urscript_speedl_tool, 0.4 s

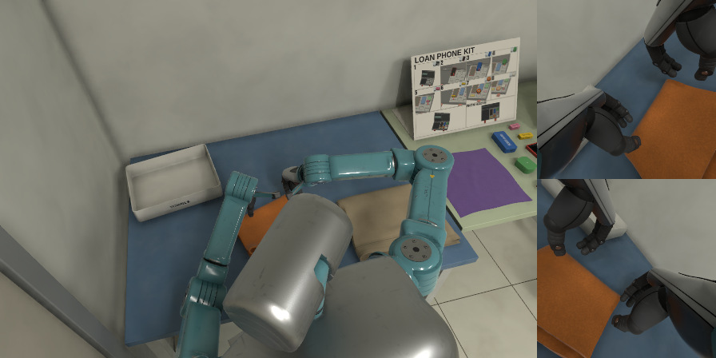R 27 899 728, 2 100 -3, -47 4 88, 28, tips 15 25 124, 21 68 125, 4 68 125. L -107 898 685, 2 100 -8, 21 -8 -97, 28, tips 15 -26 124, 21 -69 125, 4 -69 125. Base. Camera 1781, -4 75 66, 100 6 0

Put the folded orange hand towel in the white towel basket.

speedl(in_tool([0.010, 0.015, 0.002, 0.02, 0.02, -0.04]), a=5) # right
rq_move(140) # right
set_thumb([0.000, -0.021, 0.000]) # right
set_index([0.000, 0.024, 0.000]) # right
set_middle([0.000, 0.025, 0.000]) # right
speedl(in_tool([-0.011, -0.003, 0.003, 0.00, 0.01, -0.04]), a=5) # left
rq_move(135) # left
set_thumb([0.000, 0.027, 0.000]) # left
set_index([-0.001, -0.024, 0.001]) # left
set_middle([0.000, -0.024, 0.000]) # left
set_base([0.000, 0.000, 0.000])
